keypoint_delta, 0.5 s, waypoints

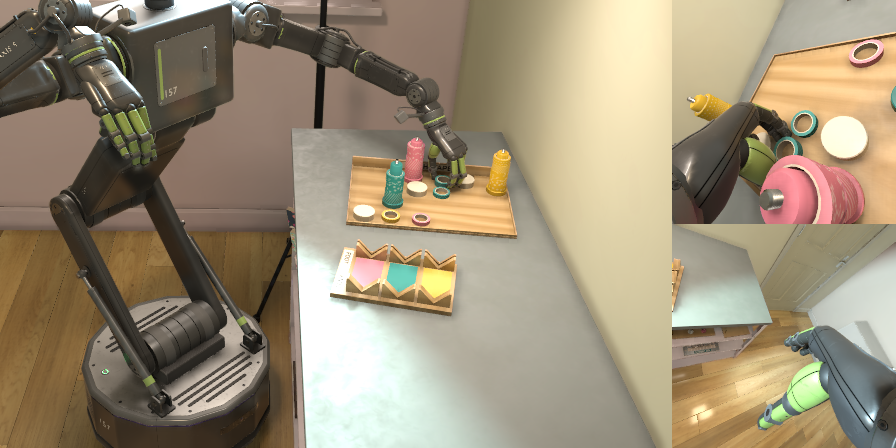R -307 668 1200, 0 100 0, 75 0 -66, 96, tips 15 -12 123, 21 106 124, 4 106 125, -13 107 122, -28 104 102. L 327 1059 1790, 1 100 -1, -71 1 70, 37, tips 15 -21 124, 24 -72 125, 6 -74 125, -10 -41 65, -21 -39 59. Base. Camera 1081, 3 56 83, 100 -5 0

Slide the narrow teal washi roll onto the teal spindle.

R500500500 L500494500511500488488500511t501488498i499507499m500505499r500500495l500499496
